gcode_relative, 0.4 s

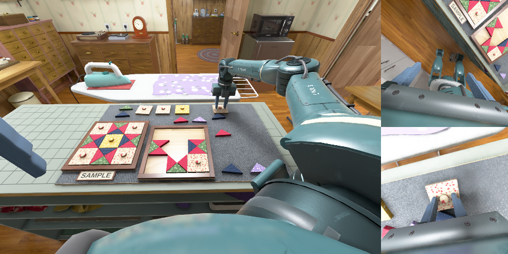R 519 -542 38, 0 0 -100, -56 -83 0, 33. L 269 106 332, 0 0 -100, 0 -100 0, 110. Base. Head -35 43. Camera 97 -48 470, 60 -42 -68, -58 -82 0

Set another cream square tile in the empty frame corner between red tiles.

T1 G91 G1 X-0.2 Y-0.3 Z-2.4
